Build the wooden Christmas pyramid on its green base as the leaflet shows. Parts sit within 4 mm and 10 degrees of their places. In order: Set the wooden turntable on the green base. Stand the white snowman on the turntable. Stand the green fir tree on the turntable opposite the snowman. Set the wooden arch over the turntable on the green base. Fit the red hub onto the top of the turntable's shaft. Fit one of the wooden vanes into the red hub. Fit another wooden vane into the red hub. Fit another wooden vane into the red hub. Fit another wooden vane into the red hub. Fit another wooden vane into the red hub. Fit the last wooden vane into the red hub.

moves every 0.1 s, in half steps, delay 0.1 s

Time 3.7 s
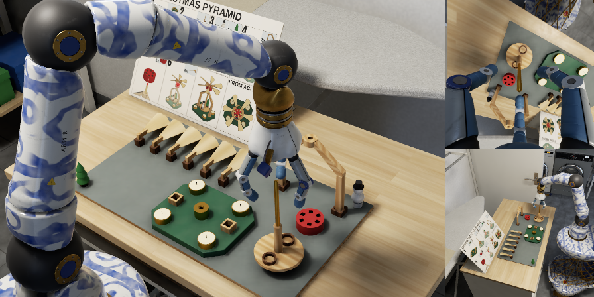C538 R510693467500600500428500570067t500452647i533519647m467519647e442597438

Rt500512499i489494499m511494499
Rt500512499i495497499m505497499
Rt500513500i496498500m504498500
Rt500511500i498499500m502499500
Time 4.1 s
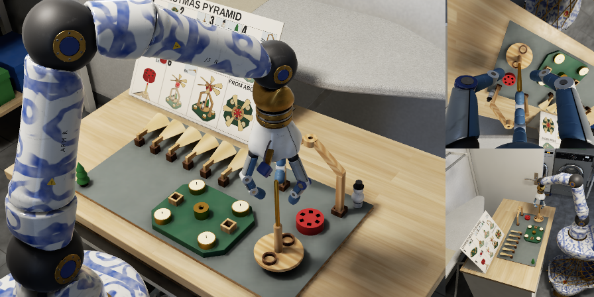C538 R510693467500600500428500570044t500466646i524514646m476514646e441597438

Rt500506498i489494496m511494496
Rt500502500i499499500m501499500
Rt500503499i496498499m504498499
Rt500512497i490494495m510494495
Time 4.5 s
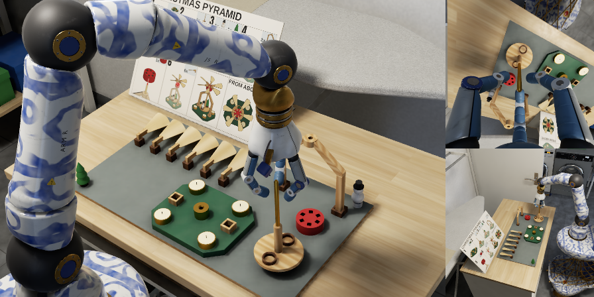C538 R510693467500600500428500570033t500472646i520511646m480511646e441597438

Rt500501501i503502501m497502501
hold
hold
R500510500t500503501i499499502m501499502
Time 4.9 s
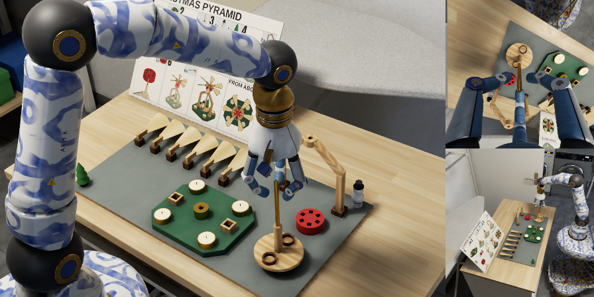C538 R510693467500600500428500570034t500474647i521512646m479512646e441597438

R499524498t500510500i493496501m508495501
R499538498t500503499i497498499m503498499
R501546497499498498500t500507497i492495496m508495496
R501540497t500504500i496498500m503498500
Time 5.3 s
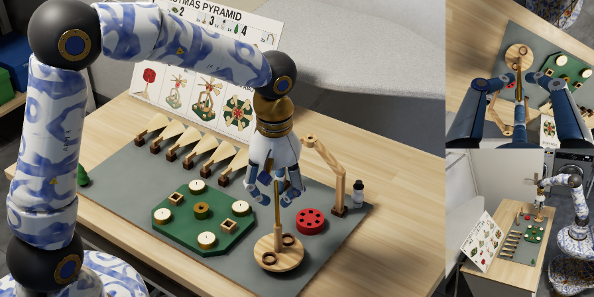C538 R510700467500600500428500569022t500480646i516509646m484509646e444598440

R500526500t500503499i496498499m504498499
Rt500504499i495497498m506497498
R500504500t500501501i500500501m500500501
Rt500501500i498499500m502499500
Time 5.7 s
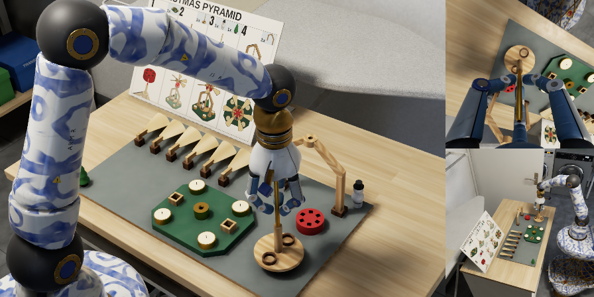C538 R510704467500600500428500569010t500486645i511506644m489506644e445599442

Rt500498501i502501502m498501502
Rt500501500i499499500m501499500
Rt500500501i500500501m500500501
Rt500503501i497498501m503498501
Rt500504501m503498501
Rt500505500i496498500m504498500
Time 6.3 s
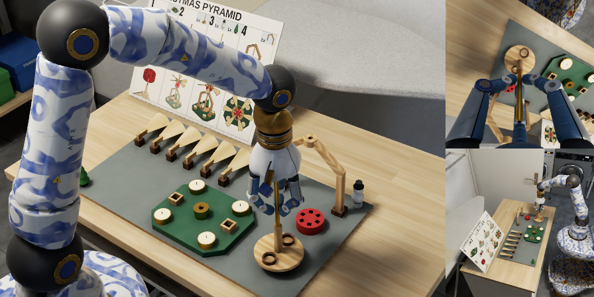C538 R510704467500600500428500569008t500487647i510506647m490506647e445599442

Rt500506500i495497500m505497500
Rt500501499i499499499m503498499
Rt500504498i495497497m505497497
Rt500507496i491495494m509495494
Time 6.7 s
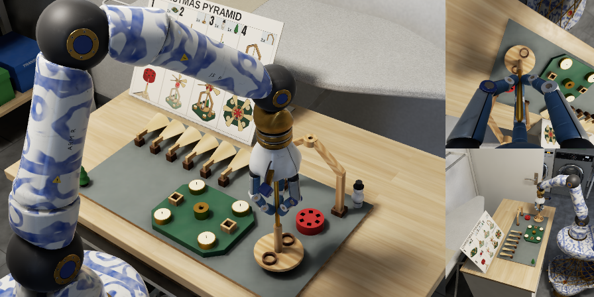C538 R510704467500600500428500569005t500489647i509505647m492505647e445599442

Rt500510494i488493492m511494492
Rt500509495m511494493
hold
hold
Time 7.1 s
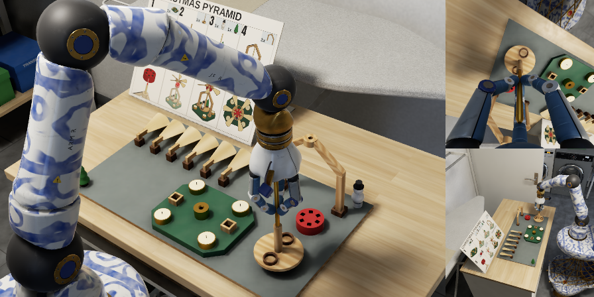C538 R510704467500600500428500569003t500490646i508505646m493504646e445599442

R500484500
R500468500
R499450498
R498442501
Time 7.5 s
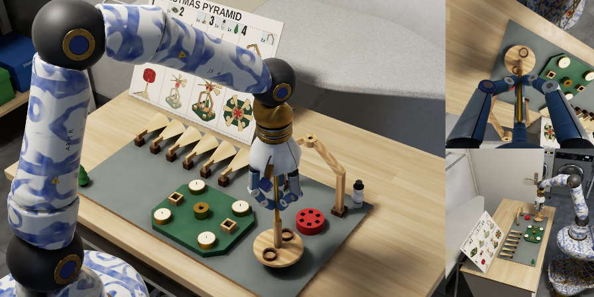C538 R510698467501600500428501569003t500490646i509505646m493504646e443598439

R486444512
R471452526
R447466544
R426478560499502503500
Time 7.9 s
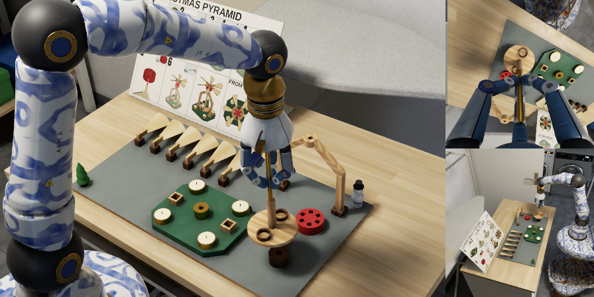C538 R504688472501600500428501569003t500490646i509505646m493504646e437596435

R417486569
R417492572
R416498570
R417502569
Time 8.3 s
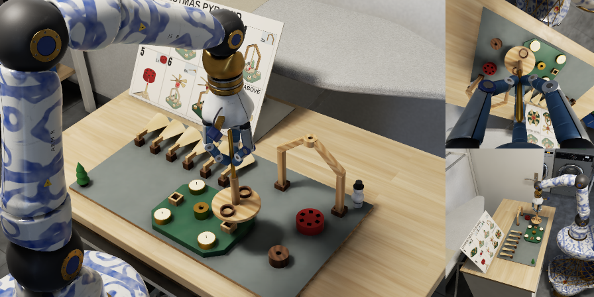C538 R486687486500600499428501570003t500490646i508505646m493504646e432595434

R427506562499500503500
R439510550
R461514533
R478514517
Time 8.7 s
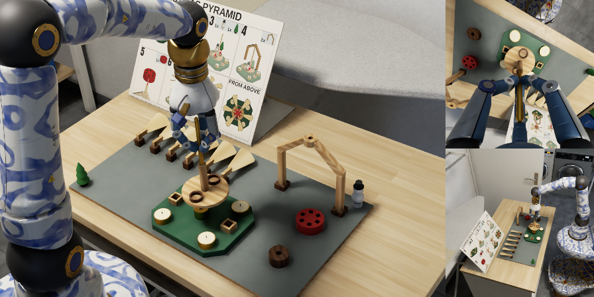C538 R473689497499600498429501570003t500490646i508505646m493504646e430595437

R492510507
hold
hold
hold
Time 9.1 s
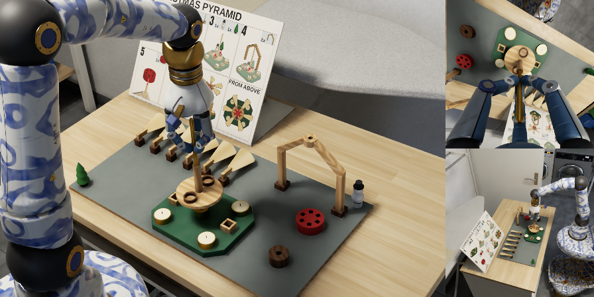C538 R472690498499600499428500570003t500490646i508505646m493504646e430595438

hold
hold
hold
hold
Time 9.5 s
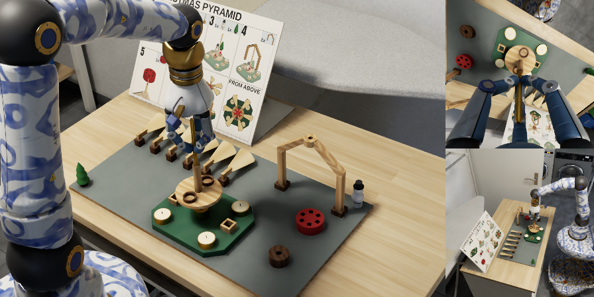C538 R472690498499600499428500570003t500490646i508505646m493504646e430595438

hold
R499502498500502500500
R499506498500504500500
R499508498500506500500
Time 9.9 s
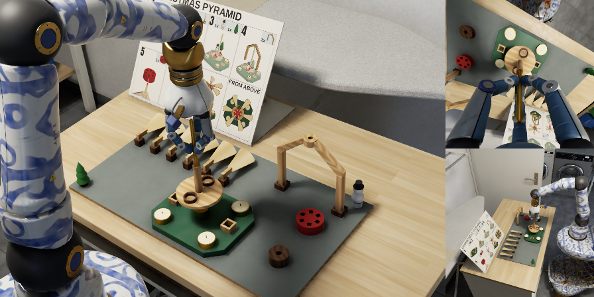C538 R472691498499600499429500571003t500490646i508505646m493504646e430595438

R500510500500508500500
R500510500500508500500
R499510498500506500500
R499510498500504500500
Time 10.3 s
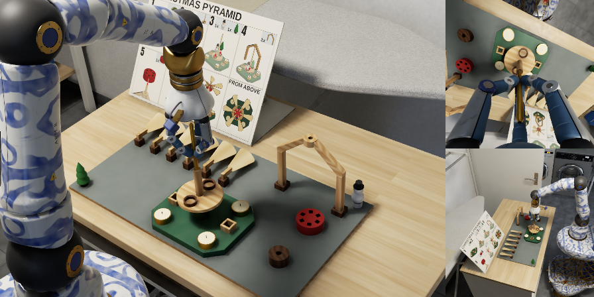C538 R472693498499600499433500574003t500490646i508505646m493504646e430595439

R499510498
R500512500
R502512499
R500510500
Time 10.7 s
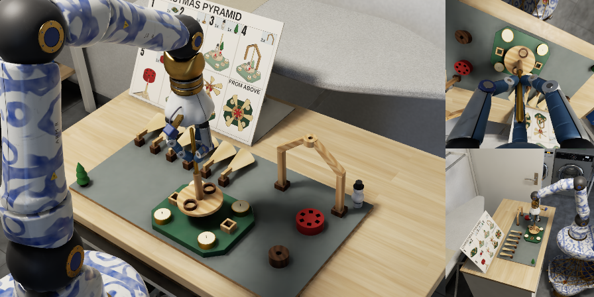C538 R472696497499600499434500575003t500490646i508505646m493504646e431596440

R498510501
R498510501
R498510501
R498510501
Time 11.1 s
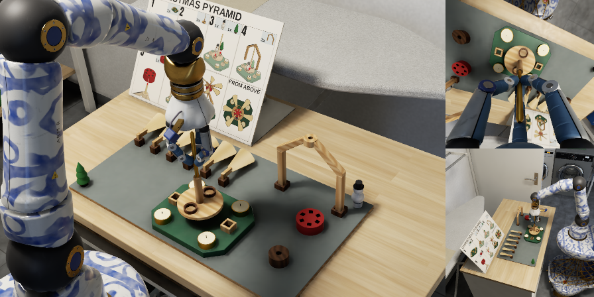C538 R472698498499600499434500575003t500490646i508505646m493504646e431596441

R498510501
R498508501
Ri489493494m510493494
hold
